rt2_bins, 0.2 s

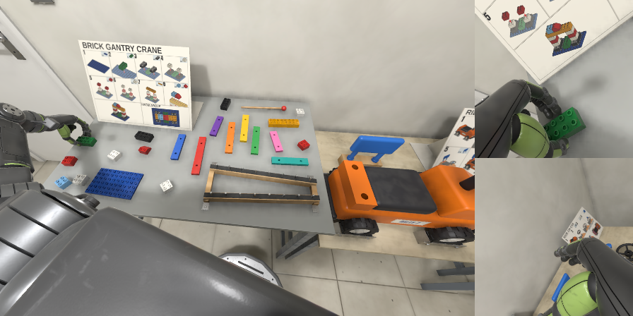R 435 -268 1278, 73 48 -49, 53 -85 -5, 96, tips 15 -12 123, 21 106 124, 4 106 125, -13 107 122, -28 104 102. L 292 763 829, 0 0 -100, -96 -28 0, 35, tips 15 -22 124, 24 -72 125, 7 -73 125, -10 -40 66, -22 -39 60. Base. Head 23 54. Camera 87 30 1362, 54 22 -81, 39 -92 0

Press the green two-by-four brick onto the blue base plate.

0 128 128 128 128 128 128 0 128 128 128 128 128 128 128 128 128 128 128 128 128 128 128 128 128 124 128 128 128 181 128 126 128 128 131 128 128 131 128 128 128 128 128 128 128 128 128 128 128 128
